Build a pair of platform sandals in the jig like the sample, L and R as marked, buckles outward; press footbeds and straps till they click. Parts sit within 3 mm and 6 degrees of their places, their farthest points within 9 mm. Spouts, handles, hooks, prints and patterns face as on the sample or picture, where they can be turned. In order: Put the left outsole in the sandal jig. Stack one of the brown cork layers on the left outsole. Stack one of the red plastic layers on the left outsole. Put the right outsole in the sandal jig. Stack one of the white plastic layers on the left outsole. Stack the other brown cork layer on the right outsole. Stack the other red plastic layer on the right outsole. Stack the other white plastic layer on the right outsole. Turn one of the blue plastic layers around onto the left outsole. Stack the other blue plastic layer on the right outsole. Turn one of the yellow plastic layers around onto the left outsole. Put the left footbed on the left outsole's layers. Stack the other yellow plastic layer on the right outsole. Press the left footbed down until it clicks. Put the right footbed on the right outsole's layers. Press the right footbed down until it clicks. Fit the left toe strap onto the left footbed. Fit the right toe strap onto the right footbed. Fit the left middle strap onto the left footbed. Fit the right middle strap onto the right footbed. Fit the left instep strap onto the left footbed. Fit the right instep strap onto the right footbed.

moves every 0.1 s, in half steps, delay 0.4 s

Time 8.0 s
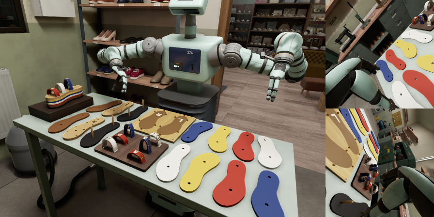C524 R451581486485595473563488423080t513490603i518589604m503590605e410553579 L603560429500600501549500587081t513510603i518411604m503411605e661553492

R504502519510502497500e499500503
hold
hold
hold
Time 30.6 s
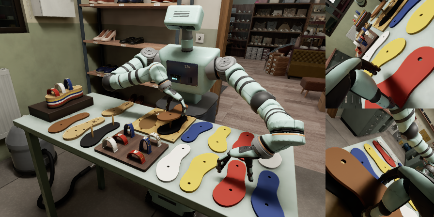C524 R517597466499600495588499452065t512499605i518576605m504579605e434576508 L560608376497600496589501454080t513507604i518415605m503414605e600569434

R501508502 L500522504
R499512503 L498512505
R499514503 L500506504
R500520504 L500502504
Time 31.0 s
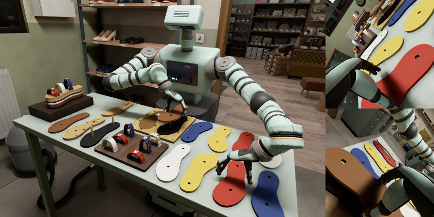C524 R518598466499600498588500453065t512499605i518576605m504579605e435576508 L561614376497600497589501454080t513507604i518415605m503414605e599572435

R500524504
R499526503
R499526503
R499526503
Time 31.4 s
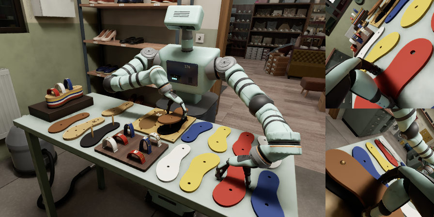C524 R518602466499600497588499453065t512499605i517576605m503579605e436579509 L561616376497600496589501454080t513507604i518415605m503414605e599573435

R501524502
R501512502
R499502503
hold
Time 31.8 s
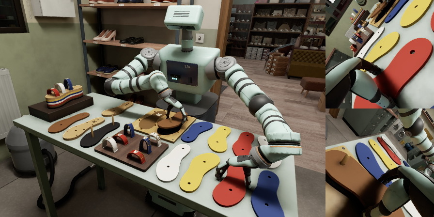C524 R518608466499600498588499453065t512499605i517576605m503579605e436584511 L561616376497600496589501454080t513507604i518415605m503414605e599573435

hold
Rt501510500i500495500m500497500 L499500503t500498500i500501500m500503500
Rt500503500i500498500m500499500 Lt500496500i500503500m500505500
R498500501t500499500i500501500m500501500 Li500503500m500506500
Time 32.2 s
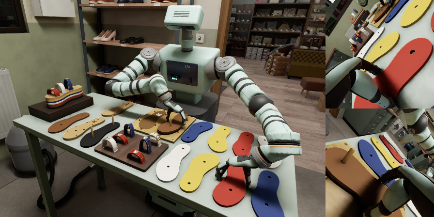C524 R518611466499600497588499453065t512499605i517576605m503579605e436585512 L561616376497600496589501454080t513507604i518415605m503414605e599573435

R500496500t500499500i500501500m500501500 Li500504500m500506501
R501482502t500498500i500502500m500502500e501496497 Li500504500m500506501
R497464502t500498500i500502500m500503500e499484494 Li500504500m500506501
R486444499t500495500i500507500m500505500 Lt500498500i500504500
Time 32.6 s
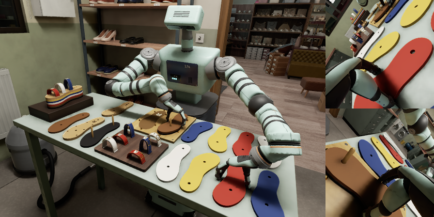C524 R518611466499600497588499453067t512499604i517576605m503579605e436585512 L561616376496600496589501454077t513506604i518417606m504416605e598573435

R469432494t500497500i500507500 Lt500497500i500504500m500505500
R444440490t501499500 Lt500495500i500504500
R419456483 L500500504i500504500m500505500
R406472480 L500488504t501500500i500505500m500501500
